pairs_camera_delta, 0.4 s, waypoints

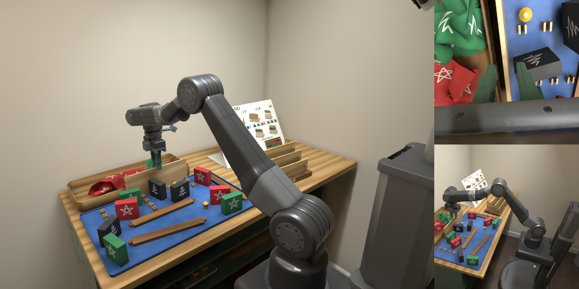R -250 86 1166, 2 93 36, 60 28 -75, 26. Base. Camera 618, -2 -93 -36

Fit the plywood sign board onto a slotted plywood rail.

position x=+1 y=+27 z=+11 rotation rx=+0.1 ry=-0.1 rz=+0.1 | base forward=+0 left=+0 turn_left=+0.0
